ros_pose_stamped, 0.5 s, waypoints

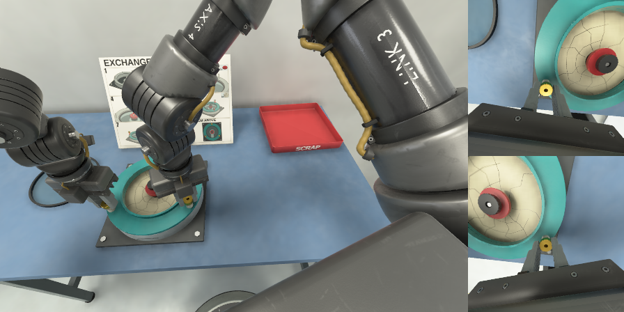R 399 -20 88, 0 0 -100, 3 -100 0, 22. L 466 168 87, 0 0 -100, -44 -90 0, 24. Base. Camera 123 -30 526, 62 -26 -74, -39 -92 0
right_pose: {position: {x: 0.3990, y: -0.0200, z: 0.0883}, orientation: {x: -1.000, y: -0.014, z: 0.000, w: 0.001}}
right_gripper: {position: 0.0223}
left_pose: {position: {x: 0.4656, y: 0.1682, z: 0.0872}, orientation: {x: 0.974, y: -0.226, z: 0.000, w: 0.001}}
left_gripper: {position: 0.0236}
base: {forward: 0.0000, left: 0.0000, turn_left: 0.000}

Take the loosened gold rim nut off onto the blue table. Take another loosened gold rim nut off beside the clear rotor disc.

right_pose: {position: {x: 0.3942, y: -0.0464, z: 0.1124}, orientation: {x: -0.994, y: 0.105, z: 0.000, w: 0.001}}
right_gripper: {position: 0.0004}
left_pose: {position: {x: 0.4742, y: 0.1987, z: 0.1106}, orientation: {x: 0.963, y: -0.270, z: 0.001, w: 0.001}}
left_gripper: {position: 0.0004}
